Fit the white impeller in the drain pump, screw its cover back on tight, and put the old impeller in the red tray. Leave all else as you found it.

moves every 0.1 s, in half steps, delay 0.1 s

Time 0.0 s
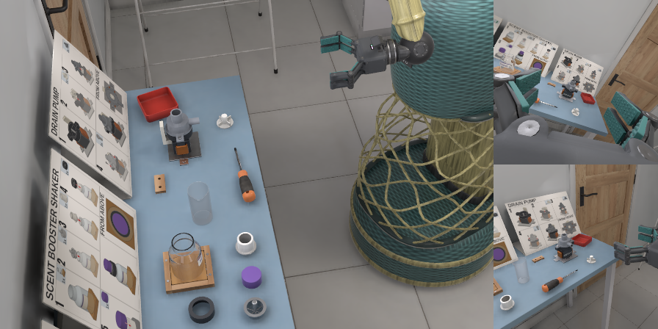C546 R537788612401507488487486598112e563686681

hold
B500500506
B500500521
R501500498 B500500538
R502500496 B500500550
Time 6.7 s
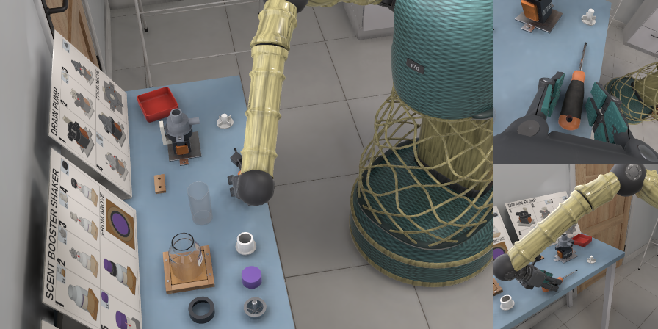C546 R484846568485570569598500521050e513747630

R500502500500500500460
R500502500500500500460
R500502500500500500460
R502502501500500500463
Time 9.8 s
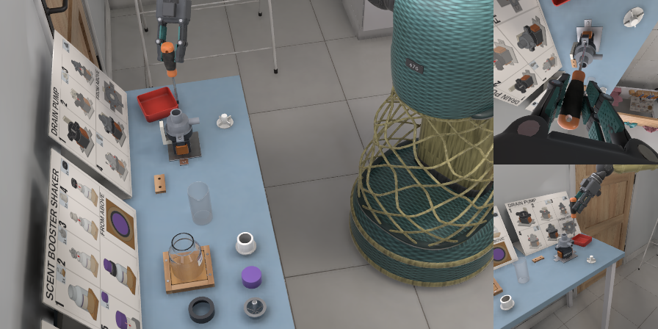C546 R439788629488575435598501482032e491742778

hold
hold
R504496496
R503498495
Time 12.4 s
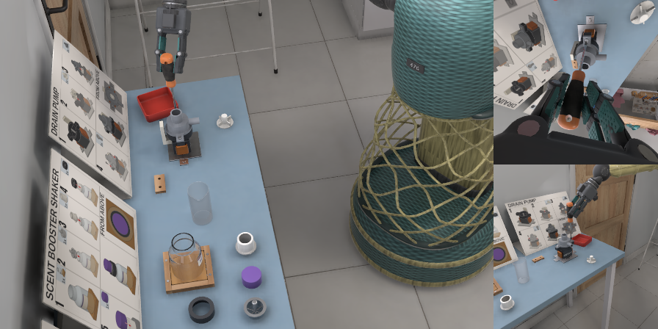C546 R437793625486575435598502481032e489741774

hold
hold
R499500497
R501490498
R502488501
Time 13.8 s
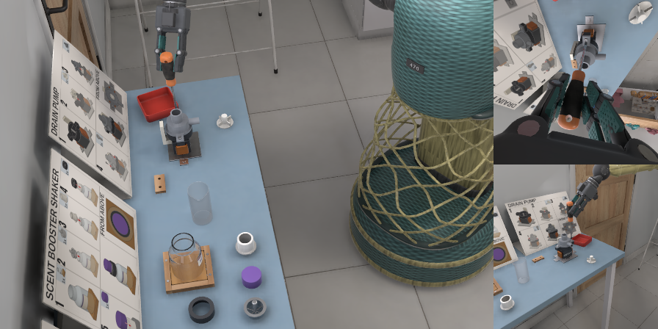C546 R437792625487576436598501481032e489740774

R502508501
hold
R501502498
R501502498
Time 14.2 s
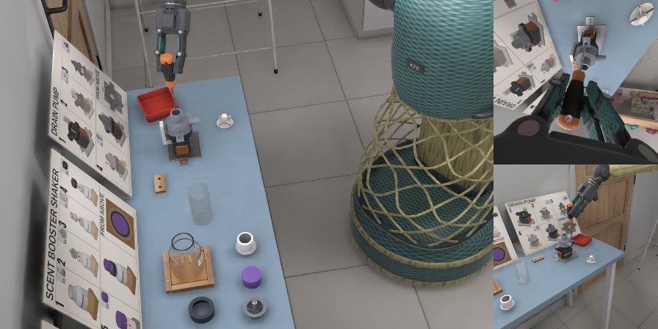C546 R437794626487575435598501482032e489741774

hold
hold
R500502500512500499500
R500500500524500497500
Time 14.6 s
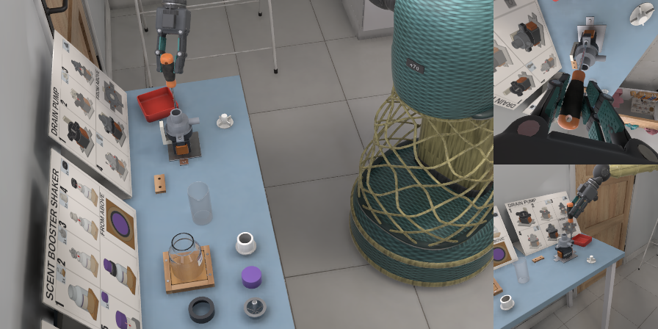C546 R437794626487575436598501482032e489741774

R500500500536500496500
R500500500543500495500e506438422
R499500502545502496500
R497500501545502496500
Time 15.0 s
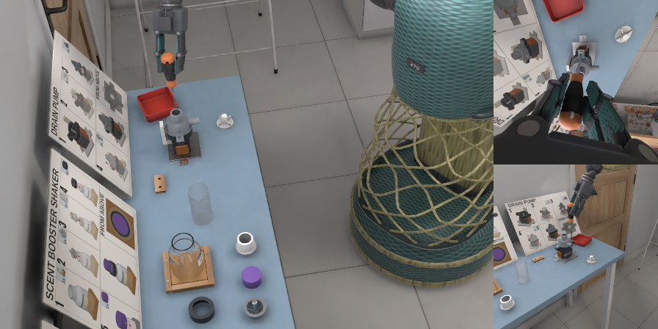C546 R438793626492590457599500483033e490731762

R498500499547500495500
R496500498547500495500
R496502498542500497500
R497502501537500498500
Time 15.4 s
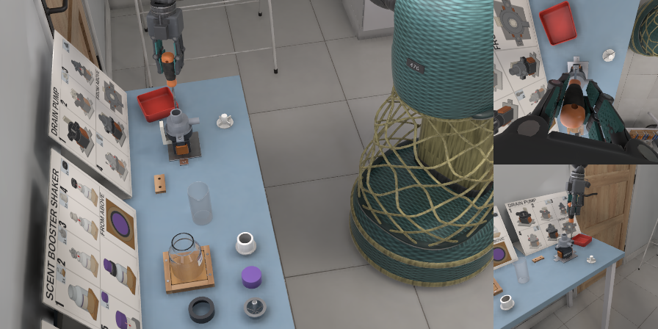C546 R438792625499600491599500484032e492718737

R497502501527500500500
R498502499520500501500
R499504502513500502500
hold
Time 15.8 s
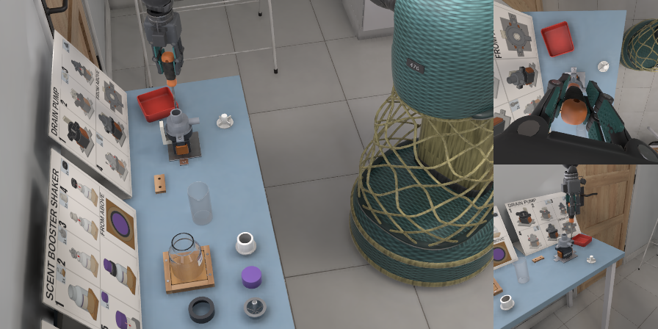C546 R438791625500600505599501484032e493716727

R497504501504502502500
hold
hold
hold
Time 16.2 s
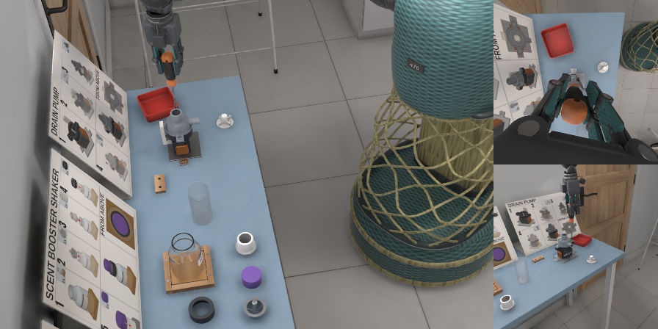C546 R438791625501600506599500483032e493715727

R495504497503474499500e488514494
R488504492504446496500
R488504492504420497500e474530498
R492502494500404500500e475532514
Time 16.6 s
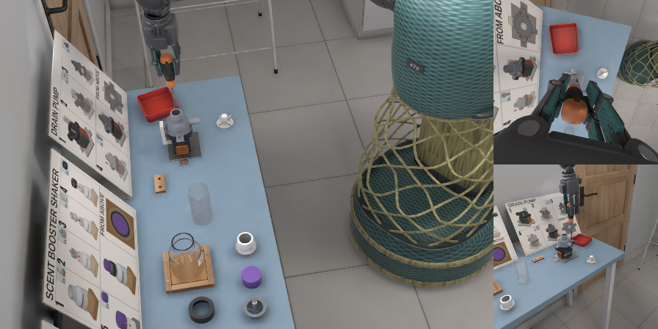C546 R436791624501600508599498511032e491718726

R493502496500396500500e477532520
R494502495498394499500e476534521
R495502493498394499500e478534522
R497502492498394499500e478534522
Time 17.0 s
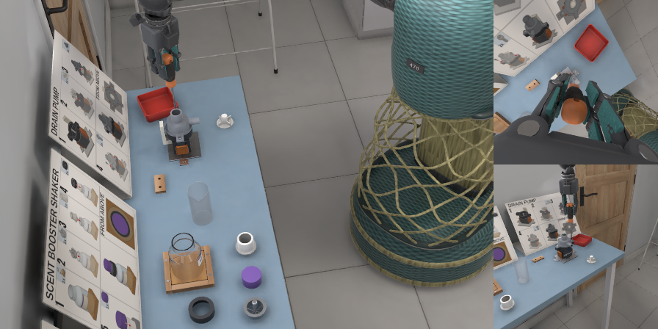C546 R435791623494600506563498578031e486725729

R500502491500394500500
R500502491500394500500e480534521
R503502490498392499500e478538520
R502502492498396499500e479538519
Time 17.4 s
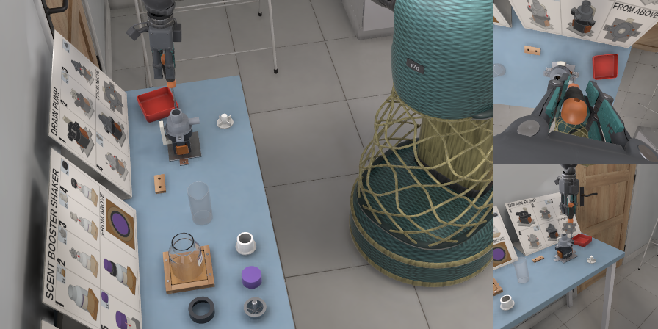C546 R434791621491600501488498599031e482731733

R504502493498404499500e484532519
R505502494498416499500e486528515
R506502496499434502500e489522512
R504502497498452499500
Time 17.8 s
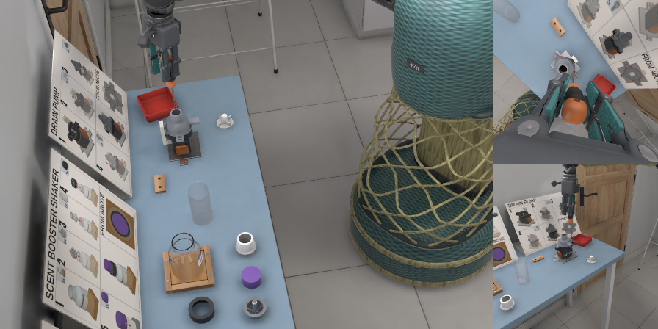C546 R435791620493600495428498569031e478738736

R503502499498472499500
R501502498500486500500
hold
R501502498500498500500
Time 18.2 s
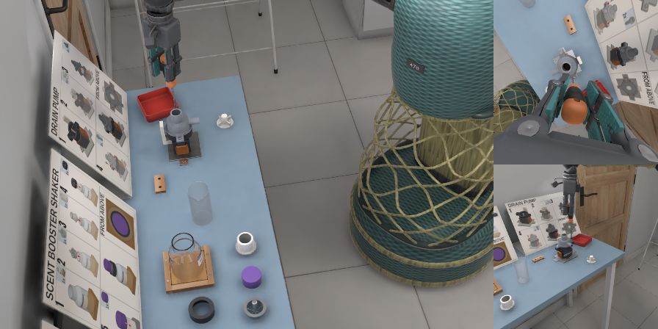C546 R435791620495600494416499554031e477740737

hold
hold
R503494499
R503488499502504501500
R501482498502524501500
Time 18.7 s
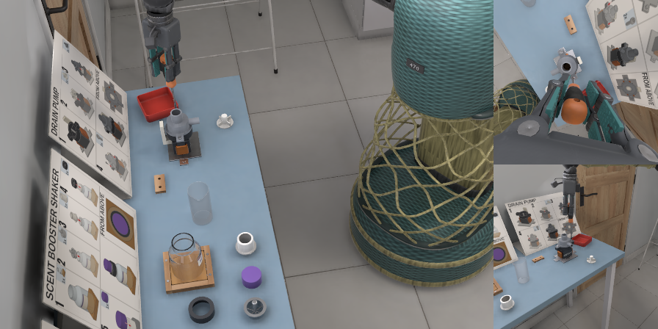C546 R435791620495600494416499554031e477740737

R500484500500548500500
R498492504500574500500e513478493
R495496506502594501500e514474489
R495498506502602501500e516470486
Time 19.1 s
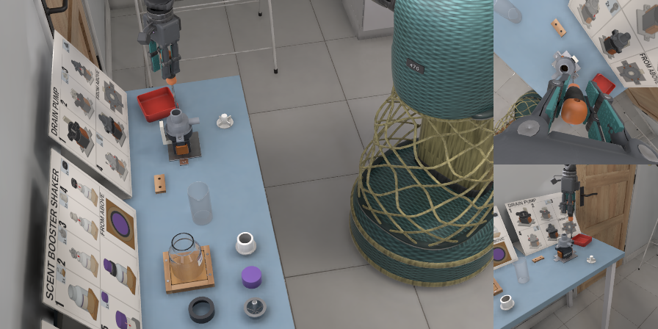C546 R435789620493600496439499580031e479736736

R499498506502604501500e517468484
R502498510502606501500
R502498510502604501500
R504498509500606500500e521470481
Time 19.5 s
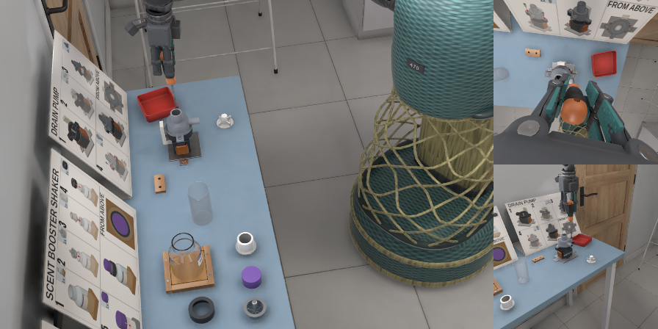C546 R434789622492600503514498599031e483729732

R506498505500608500500e521472481
R505498507502610501500e522470480
R509496505502610501500e522468480
R510498503502610501500
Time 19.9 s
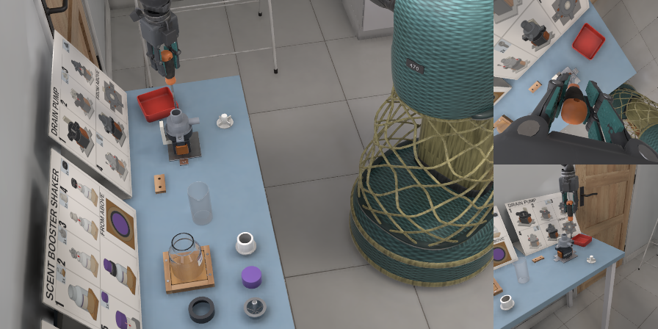C546 R435789624497600507582498557031e488722728

R510498503500610500500
R511498501500610500500e527470482
R510498498500610500500e527470482
R509498496500608500500e529468479
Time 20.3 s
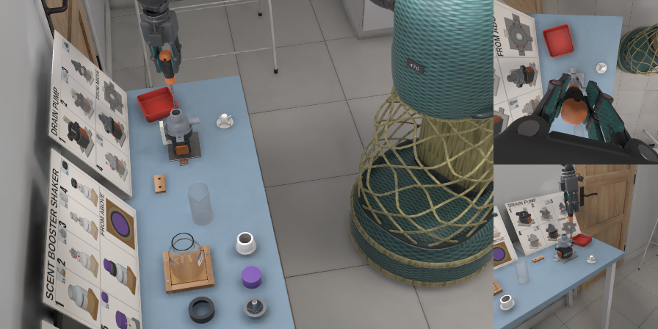C546 R438789624504600507594498466031e495713723

R510498494501610498500e531466478
R508498493500610500500e535464475
R506498492502610501500e539462472
R505496491502608501500e542464470
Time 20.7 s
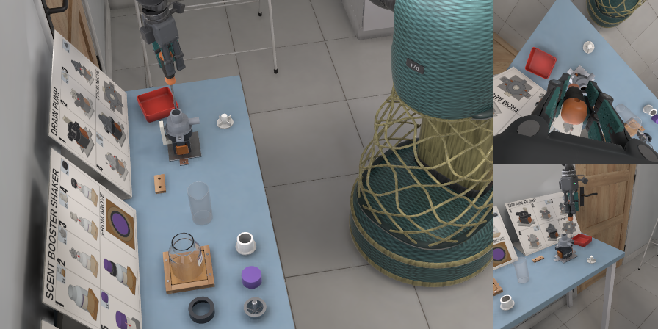C546 R439789623508600502547498412031e501708719

R503498490500610500500e545464464
R500498491500610500500e549462460
R498496490500610500500e553462453
R497496492502610501500e556464448
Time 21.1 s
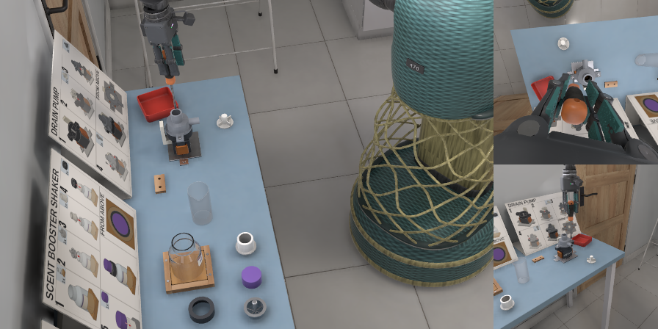C546 R439789621507600496466498406031e510699711

R495498493502610501500
R494498495502608501500
R493498496502608501500e561478428
R492498498502610501500e560484425
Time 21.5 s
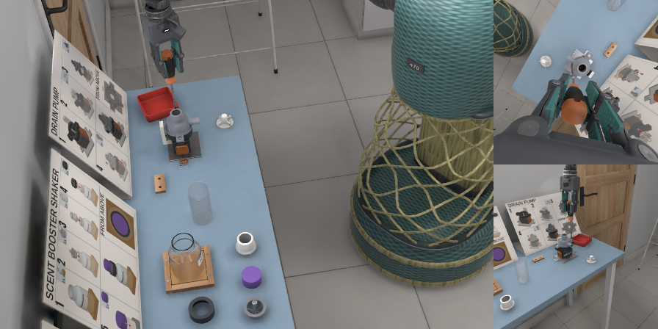C546 R438789619501600492404499472031e526691694

R491498500501610503500e562490417
R493498501501596503500
R495500502502580501500
R496502503500558500500e535508439
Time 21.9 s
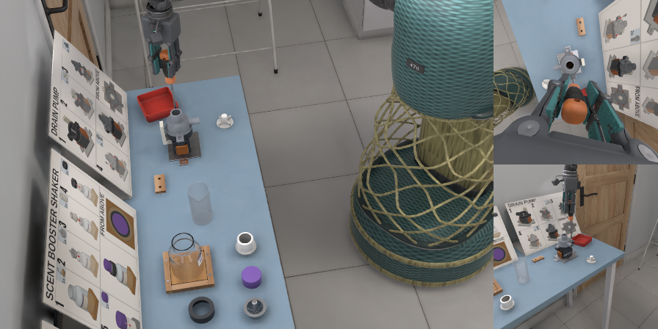C546 R436788619495600494412498548031e538691677

R497504501500536500500e531510444
R499502502502518501500e524510454
Re516506468
R500502500
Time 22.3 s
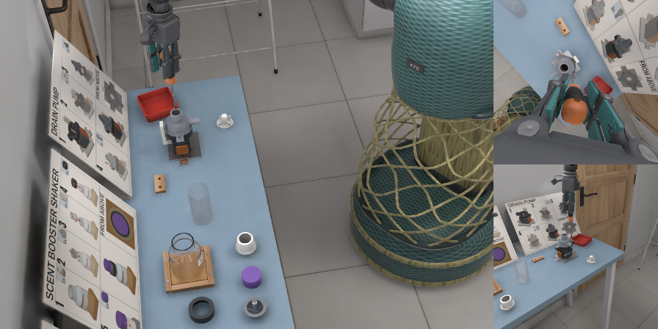C546 R435789620493600495426498567031e542692669

R500500500500500500500
hold
R503498499
hold
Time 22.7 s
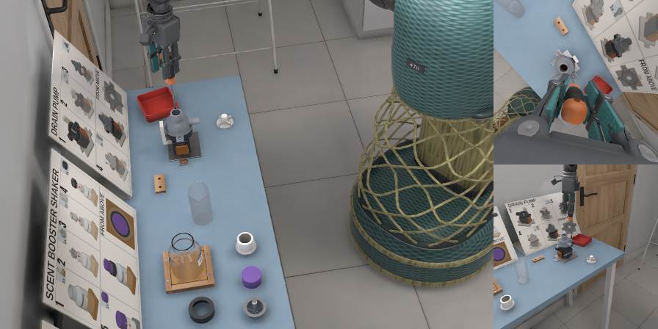C546 R435790620493600496426498568031e543693667

hold
hold
R501500503
hold
hold
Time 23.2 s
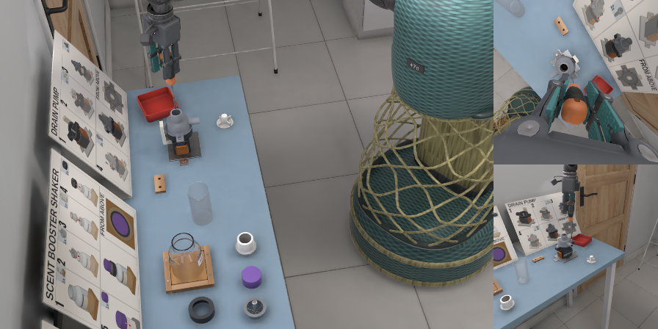C546 R435790620493600496426498568031e543692667

hold
R501502498
R503508499498502499500
R503510499
R502510501500496500500
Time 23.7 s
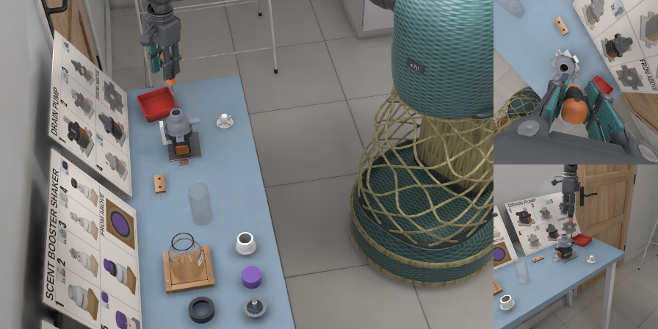C546 R436791620494600495427499568031e543693667

R503506499500472500500
R505502498500444500500
R507504499500416500500
R509504500500396500500
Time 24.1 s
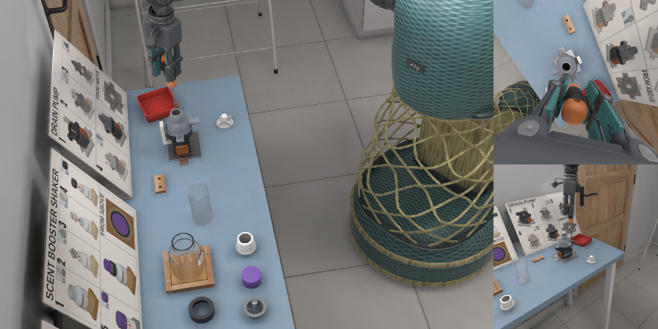C546 R436792619494600494414498551031e540692671

R509504500499388497500e434502594
R508504502499384497500e429510596
R507504504497384496500e428518589
R507504504497386496500e429524583
